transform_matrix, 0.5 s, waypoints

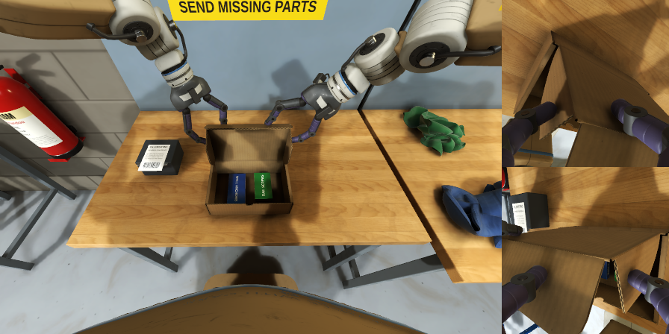R 467 -82 229, 8 62 -78, -5 -78 -63, 74, tips 0 -43 146, 0 47 146. L 481 100 209, -7 -33 -94, 59 -78 22, 49, tips 0 32 146, 0 -34 147. Base. Head 0 53. Camera 97 -1 559, 60 0 -80, 0 -100 0
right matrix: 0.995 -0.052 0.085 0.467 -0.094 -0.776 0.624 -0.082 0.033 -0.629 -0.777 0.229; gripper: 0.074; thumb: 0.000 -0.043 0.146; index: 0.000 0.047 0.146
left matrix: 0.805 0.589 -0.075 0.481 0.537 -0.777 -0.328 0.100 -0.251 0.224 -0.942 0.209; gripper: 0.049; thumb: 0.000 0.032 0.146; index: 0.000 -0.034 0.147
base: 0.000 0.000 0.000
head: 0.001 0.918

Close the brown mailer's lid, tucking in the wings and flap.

right matrix: 0.984 0.170 0.043 0.433 0.108 -0.783 0.612 -0.079 0.138 -0.598 -0.790 0.218; gripper: 0.052; thumb: 0.000 -0.037 0.146; index: 0.000 0.035 0.146
left matrix: 0.849 0.526 -0.053 0.455 0.458 -0.782 -0.423 0.098 -0.264 0.335 -0.904 0.203; gripper: 0.034; index: 0.000 -0.028 0.146
